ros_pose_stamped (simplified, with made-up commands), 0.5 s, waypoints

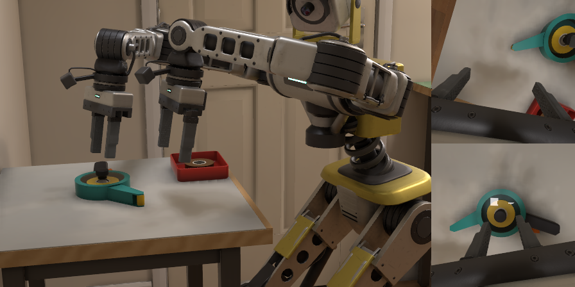R 562 -9 86, 17 4 -98, 23 -97 0, 45. L 469 137 110, 17 -1 -99, -6 -100 0, 110. Base. Camera 955 1322 445, -42 -87 -25, -90 44 -2
right_pose: {position: {x: 0.5623, y: -0.0091, z: 0.0859}, orientation: {x: -0.990, y: -0.115, z: -0.087, w: 0.010}}
right_gripper: {position: 0.0450}
left_pose: {position: {x: 0.4692, y: 0.1370, z: 0.1105}, orientation: {x: 0.996, y: -0.030, z: 0.086, w: 0.004}}
left_gripper: {position: 0.1100}
base: {forward: 0.0000, left: 0.0000, turn_left: 0.000}

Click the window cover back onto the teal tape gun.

right_pose: {position: {x: 0.4999, y: -0.0792, z: 0.1464}, orientation: {x: -0.989, y: -0.115, z: -0.087, w: 0.010}}
right_gripper: {position: 0.1022}
left_pose: {position: {x: 0.4380, y: 0.1492, z: 0.1353}, orientation: {x: 0.996, y: -0.030, z: 0.085, w: 0.004}}
base: {forward: 0.0001, left: -0.0001, turn_left: 0.000}
